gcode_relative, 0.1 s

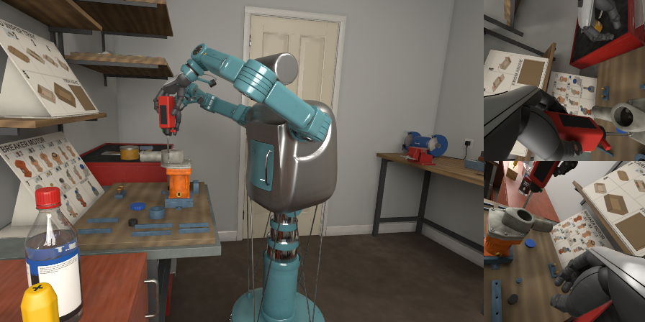R 450 -245 266, 0 0 -100, 91 42 0, 13, tips 15 33 124, 24 61 125, 6 61 125. L 516 8 365, 31 23 -92, -64 77 -2, 36, tips 15 -20 125, 21 -72 125, 5 -71 126. Base. Camera 704 1027 392, -42 -89 -19, -91 42 3

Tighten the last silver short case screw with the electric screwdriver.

T1 G91 G1 X0.0 Y0.0 Z0.0 A0.0 B0.0 C0.0 S13.0
T2 G91 G1 X-0.5 Y-0.5 Z-2.5 A0.0 B0.0 C0.0 S21.2
